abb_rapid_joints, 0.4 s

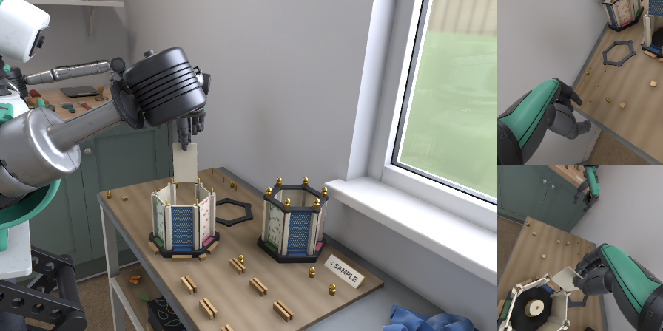R joints 129 25 -112 99 125 -40 -13, 464 78 278, 0 4 -100, 27 96 4, 0, tips 16 41 124, 21 55 124, 4 53 124, -10 41 66, -21 39 60. L joints 133 94 -116 103 102 -64 -21, 471 423 237, -1 0 -100, -88 48 1, 20, tips 15 -22 124, 15 -72 125, 6 -43 74, -9 -40 66, -22 -39 59. Torso joints 232. Base. Camera 119 -873 637, 46 80 -38, 87 -48 4
T_ROB_R: MoveAbsJ [128.6,25.0,-112.2,99.1,125.2,-40.1,-12.9], vmax, fine, tool0;
T_ROB_R: g_MoveTo 0.0;
T_ROB_R: Set_thumb [15.8,40.7,123.8];
T_ROB_R: Set_index [21.2,55.4,123.8];
T_ROB_R: Set_middle [3.8,53.3,124.5];
T_ROB_R: Set_ring [-9.8,40.7,65.8];
T_ROB_R: Set_little [-21.5,39.1,59.6];
T_ROB_L: MoveAbsJ [132.6,93.7,-116.0,103.4,102.2,-64.2,-20.6], vmax, fine, tool0;
T_ROB_L: g_MoveTo 19.9;
T_ROB_L: Set_thumb [15.3,-22.5,124.5];
T_ROB_L: Set_index [14.9,-71.8,125.3];
T_ROB_L: Set_middle [6.1,-43.0,74.3];
T_ROB_L: Set_ring [-9.5,-40.3,66.0];
T_ROB_L: Set_little [-21.6,-38.7,59.5];
Set_torso [232.0];
Set_base [0.0,0.0,0.0];

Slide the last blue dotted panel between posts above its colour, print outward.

T_ROB_R: MoveAbsJ [127.7,24.9,-112.7,99.4,124.2,-39.0,-12.7], vmax, fine, tool0;
T_ROB_R: Set_thumb [16.7,48.7,121.2];
T_ROB_R: Set_index [20.7,49.7,121.7];
T_ROB_R: Set_middle [4.2,49.3,122.5];
T_ROB_R: Set_ring [-9.8,40.9,66.0];
T_ROB_R: Set_little [-21.2,39.1,58.8];
T_ROB_L: MoveAbsJ [132.6,93.5,-116.1,103.3,102.2,-64.1,-20.6], vmax, fine, tool0;
T_ROB_L: g_MoveTo 19.6;
T_ROB_L: Set_thumb [15.4,-23.1,124.5];
T_ROB_L: Set_index [14.7,-71.5,125.3];
T_ROB_L: Set_middle [6.1,-43.2,74.1];
T_ROB_L: Set_ring [-9.5,-40.5,66.0];
T_ROB_L: Set_little [-21.4,-38.6,59.4];
Set_base [-0.1,0.1,0.0];
